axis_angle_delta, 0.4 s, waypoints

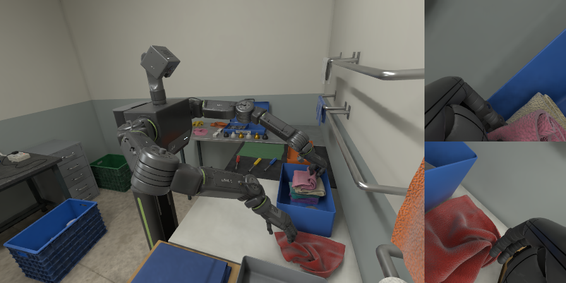R 595 -200 902, 5 0 -100, 100 0 5, 45, tips 12 11 105, 18 68 105, 3 68 106, -10 68 102, -23 70 91. L 723 157 922, -5 12 -99, -99 -12 3, 5, tips 7 -24 105, 18 -40 105, 4 -43 107, -11 -41 104, -23 -40 91. Base. Camera 618 -715 1447, -38 84 -38, 92 38 -9

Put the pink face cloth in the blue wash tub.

right position: 0.0 0.0 0.0; gripper: 4.5; thumb: 0.0 0.0 0.0; index: 0.0 0.0 0.0; middle: 0.0 0.0 0.0; ring: 0.0 -0.1 0.0; little: 0.0 -0.1 0.0
left position: 0.8 0.1 0.5; rotation: -0.25 -0.54 0.80 3.6; gripper: 0.0; thumb: 0.7 -2.5 -0.8; index: -0.2 1.1 -0.6; middle: 0.0 0.9 -0.5; ring: 0.1 0.2 -0.1; little: 0.0 0.0 0.0
base: 0.0 0.0 0.0
